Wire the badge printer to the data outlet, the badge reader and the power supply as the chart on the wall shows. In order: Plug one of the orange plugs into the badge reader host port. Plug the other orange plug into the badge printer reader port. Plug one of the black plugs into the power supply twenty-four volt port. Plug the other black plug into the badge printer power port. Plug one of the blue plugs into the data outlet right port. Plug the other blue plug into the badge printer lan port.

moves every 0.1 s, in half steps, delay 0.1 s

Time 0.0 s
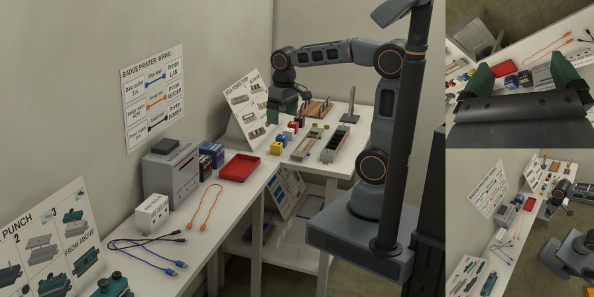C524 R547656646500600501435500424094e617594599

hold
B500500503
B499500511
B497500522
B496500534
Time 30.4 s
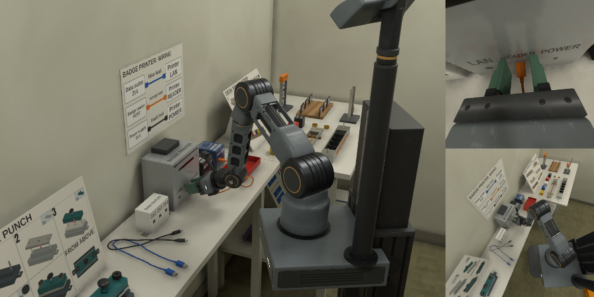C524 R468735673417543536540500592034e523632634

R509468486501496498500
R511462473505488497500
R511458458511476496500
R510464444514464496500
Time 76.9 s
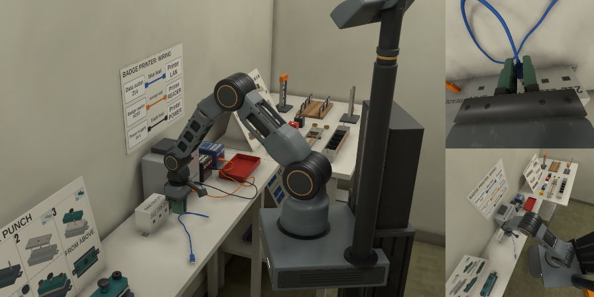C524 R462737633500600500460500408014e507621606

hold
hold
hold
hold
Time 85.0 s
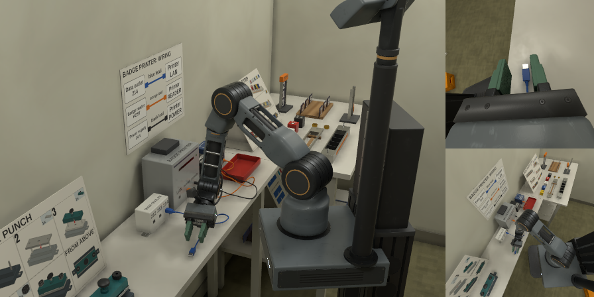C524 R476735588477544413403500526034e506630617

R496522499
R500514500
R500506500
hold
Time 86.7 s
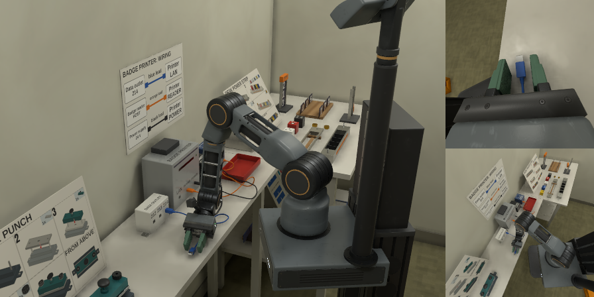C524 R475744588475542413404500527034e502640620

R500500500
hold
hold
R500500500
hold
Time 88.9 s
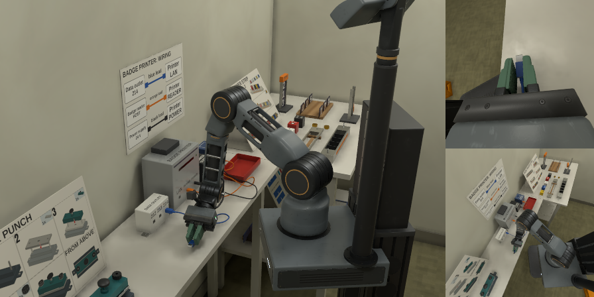C524 R474737591469543415406500534014e505634620

R492476573500556500500
R492484586500564500500
R493490592500570500500
R493492595500570500500
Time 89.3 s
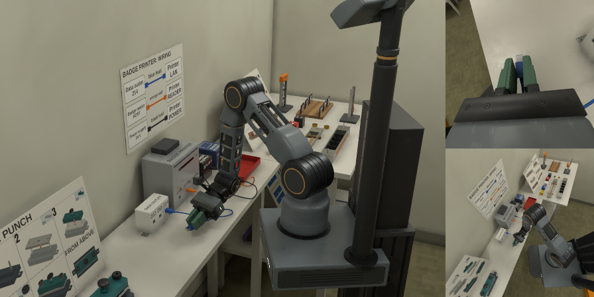C524 R473732607437542435428500569014e515629625

R493492597500572500500
R495492599500572500500
R498492598501572498500
R498492598501570498500
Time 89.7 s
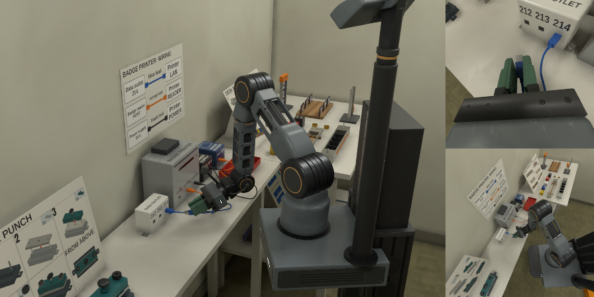C524 R472730628413542475472501596014e522626629

R499492597500570500500
R500496592500568500500
R496504582500558500500
R490514566501546498500
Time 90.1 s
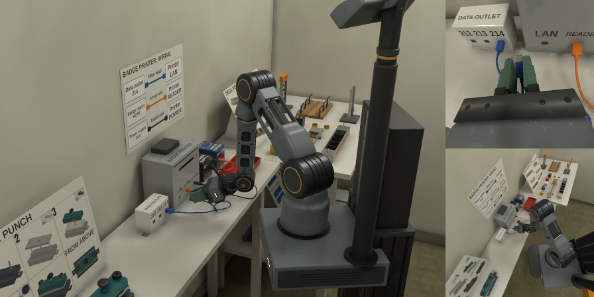C524 R473729647411542519521501598014e524624628

R485524547501530498500
R482526529500516500500
R483522515500508500500
R488518506
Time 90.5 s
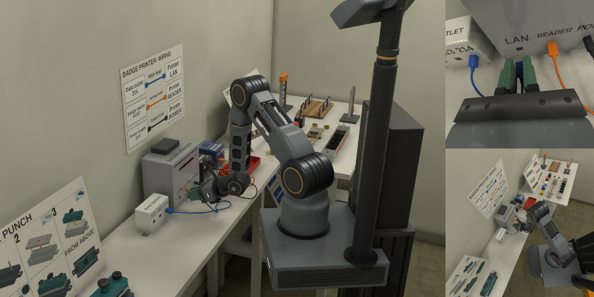C524 R470734657417542535539501592014e519628629

R494510501
hold
hold
hold
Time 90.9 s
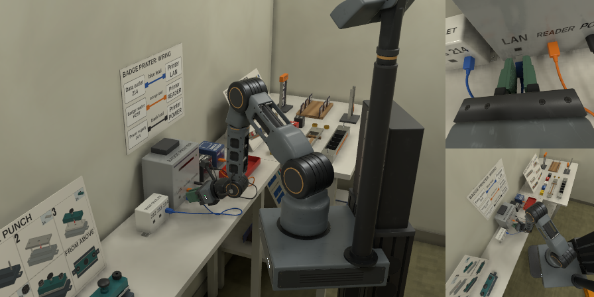C524 R469735657417543536540501592014e518630629

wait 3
R493500502
R487500503
R486500504
R488500506
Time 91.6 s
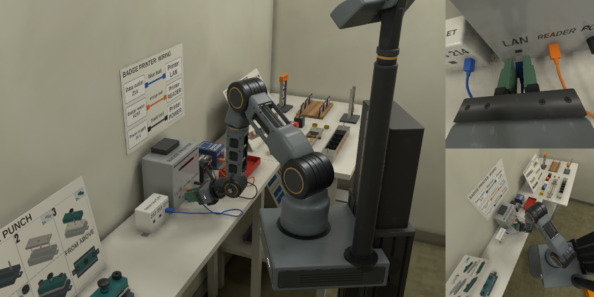C524 R467735657417543536540501592014e517630629

R491500505
R492500504
R492500504
R492498504
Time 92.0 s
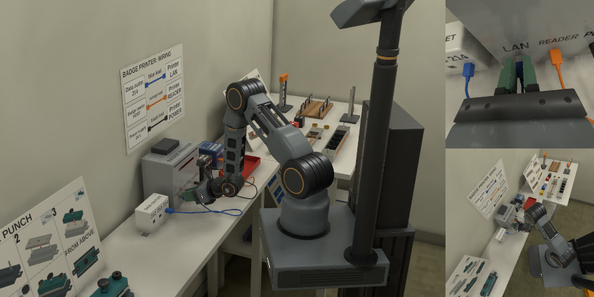C524 R465735659417543536540501592014e516631628

R490498502
R489498504
hold
hold
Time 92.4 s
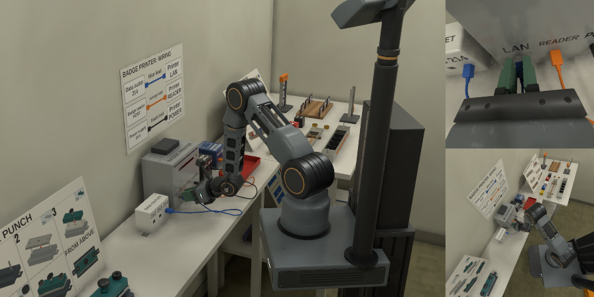C524 R465735659417544536540501592014e516631628

R496498502
R501500498
R501502498
R500504500
R495504503
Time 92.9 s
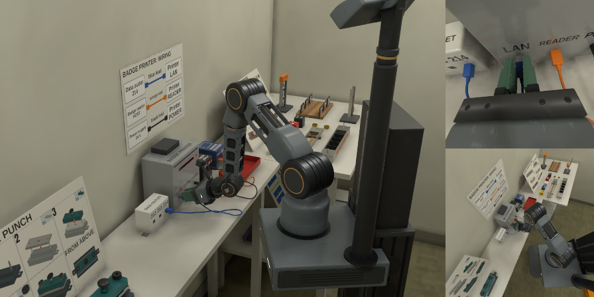C524 R465735658417543536540501592014e516631628

R492502504
R492500504
R489496504
hold
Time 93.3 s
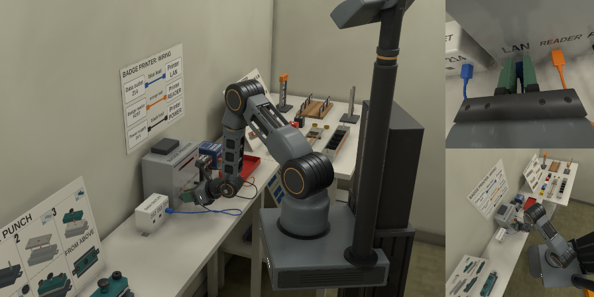C524 R464736659417543536540501592014e515632628

hold
hold
R491496505
R487498507
R482498509
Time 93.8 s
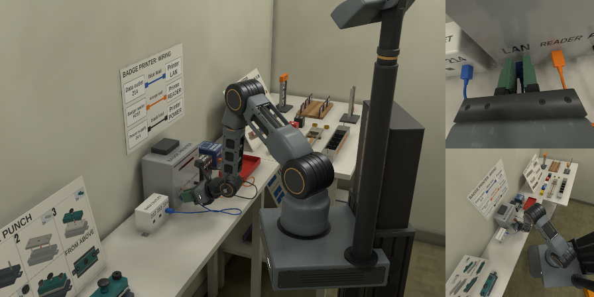C524 R464736659418544536540501592014e515632628

R481498508
R477500510
R476500511502498504500
R476500511
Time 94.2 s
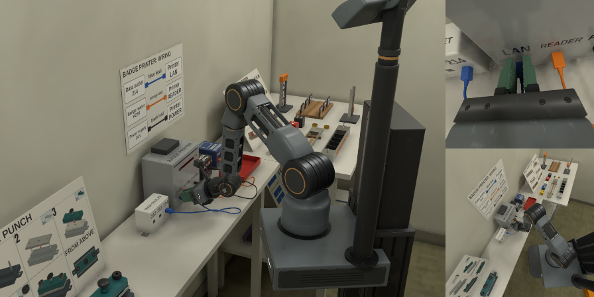C524 R463736659418544536540500592014e515632628

hold
hold
R482500509
R488500506
R495500503
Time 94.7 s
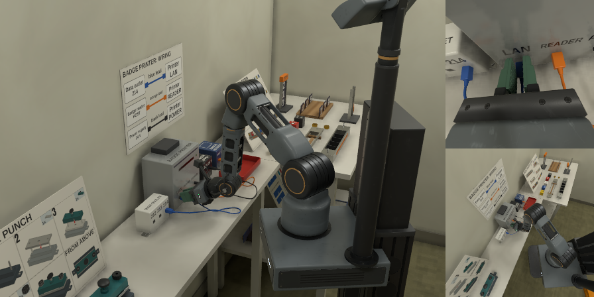C524 R463736659418544536540500592014e515632628

R500500500
R507500498
R511500496
hold
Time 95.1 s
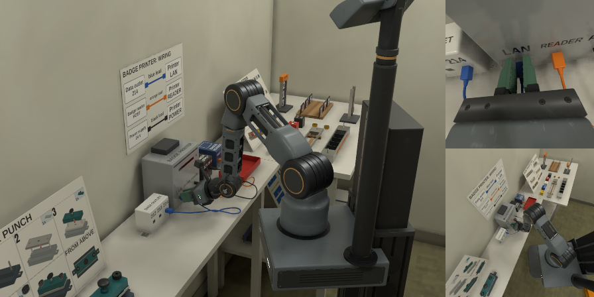C524 R463736659417542536540500592014e515632628

R509502495
R507502498
R503502500
R500502500
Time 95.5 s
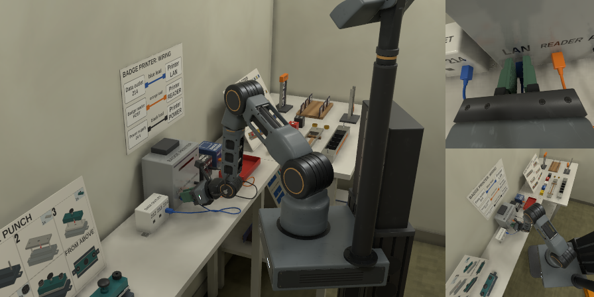C524 R463736659416542536539500592014e515632629

R499502502
R497502500
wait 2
R495502503
R491502505
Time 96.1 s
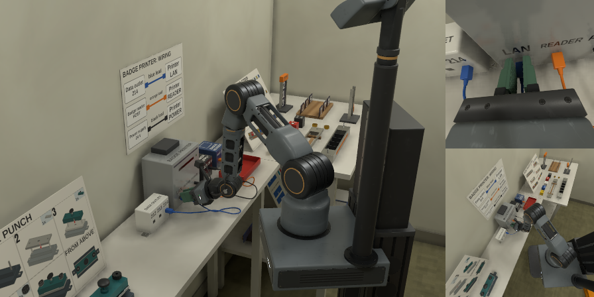C524 R463736659417542536539500592014e515632629

R487502507
R482500509
R478500511
R476500511
